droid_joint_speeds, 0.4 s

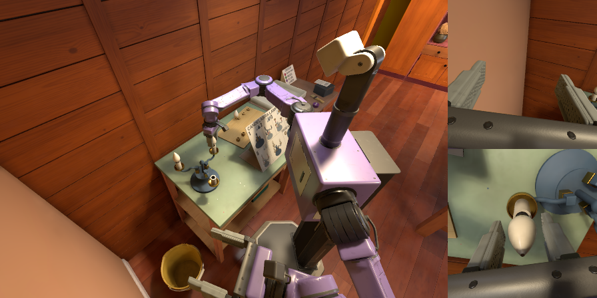R joints 91 70 88 110 55 108 -151, 476 -314 216, 1 0 -100, 39 92 0, 50. L joints 145 120 77 137 80 55 -17, 433 363 546, 94 -34 -7, -35 -93 -13, 94. Torso joints 834. Base. Camera 380 496 1001, 3 -69 -72, -100 -1 -4

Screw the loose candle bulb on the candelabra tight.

[-0.05, -0.01, 0.06, 0.00, -0.03, 0.03, 0.99, 0.67, 0.00, 0.00, 0.00, 0.00, 0.00, 0.00, 0.00, 0.00, 0.000, 0.000, 0.000, 0.000]
